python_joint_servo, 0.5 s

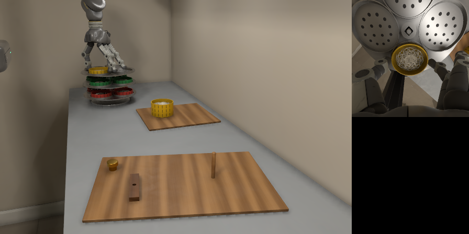R joints -22 36 16 104 -28 49 82, 501 311 187, 0 -1 -100, 68 -74 1, 96, tips 0 -62 176, 30 114 166, 0 57 178, -30 107 169. Torso joints 917. Base. Camera 277 -1125 434, 37 87 -33, 92 -39 -1
arm.servo_j([-0.391, 0.632, 0.287, 1.820, -0.489, 0.849, 1.433])
arm.gripper.move(0.096)
arm.move_thumb(0.000, -0.062, 0.176)
arm.move_index(0.030, 0.114, 0.166)
arm.move_middle(0.000, 0.057, 0.178)
arm.move_ring(-0.030, 0.107, 0.169)
torso.move(0.917)
base.move(0.000, 0.000, 0.000)

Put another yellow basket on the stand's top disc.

arm.servo_j([-0.366, 0.607, 0.299, 1.817, -0.491, 0.882, 1.376])
arm.gripper.move(0.105)
arm.move_thumb(0.000, -0.066, 0.176)
arm.move_index(0.030, 0.123, 0.158)
arm.move_middle(0.000, 0.062, 0.178)
arm.move_ring(-0.030, 0.123, 0.158)
